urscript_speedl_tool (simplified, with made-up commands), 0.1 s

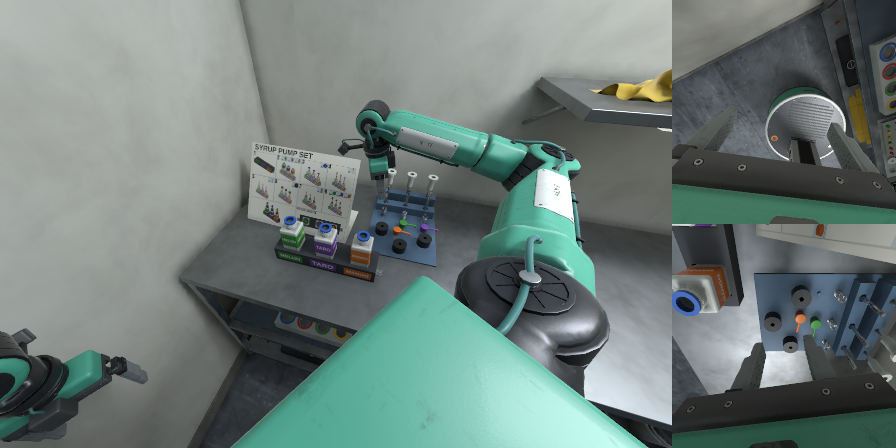R 139 401 558, 23 97 -3, 9 1 100, 47. L -423 514 65, 0 100 0, 77 0 64, 110. Base. Head -40 44. Camera 633, 0 70 72, 100 0 0

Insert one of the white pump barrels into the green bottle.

right: speedl(in_tool([-0.134, 0.243, 0.058, -0.44, -0.48, -1.32]), a=5)
right: rq_move(138)
left: speedl(in_tool([0.000, 0.000, 0.000, 0.00, 0.00, 0.00]), a=5)
left: rq_move(0)
set_base([0.000, 0.000, 0.00])
set_head([0.00, 0.00])
